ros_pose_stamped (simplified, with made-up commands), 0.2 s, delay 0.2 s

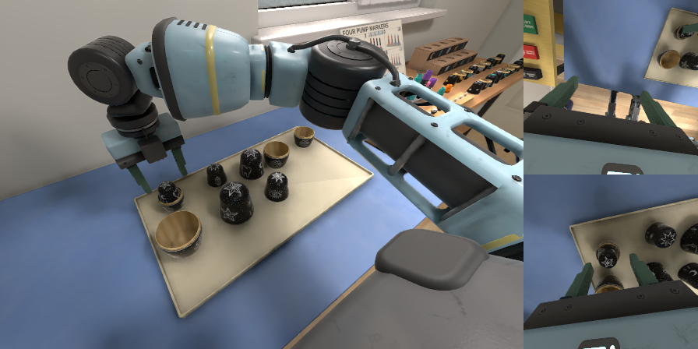R 611 -44 93, 0 -1 -100, 9 -100 1, 65. L 445 222 325, 0 0 -100, 0 -100 0, 110. Base. Head -34 45. Camera 255 -45 398, 59 -39 -71, -56 -83 0
right_pose: {position: {x: 0.6112, y: -0.0435, z: 0.0934}, orientation: {x: 0.999, y: 0.044, z: 0.001, w: 0.004}}
right_gripper: {position: 0.0654}
left_pose: {position: {x: 0.4446, y: 0.2215, z: 0.3250}, orientation: {x: -1.000, y: 0.000, z: 0.000, w: 0.000}}
left_gripper: {position: 0.1100}
base: {forward: 0.0000, left: 0.0000, turn_left: 0.000}
head: {pan: -0.591, tilt: 0.786}

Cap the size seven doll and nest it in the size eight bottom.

right_pose: {position: {x: 0.6226, y: -0.1119, z: 0.0968}, orientation: {x: 0.999, y: 0.044, z: 0.000, w: 0.004}}
left_pose: {position: {x: 0.4446, y: 0.2214, z: 0.3251}, orientation: {x: -1.000, y: 0.000, z: 0.000, w: 0.000}}
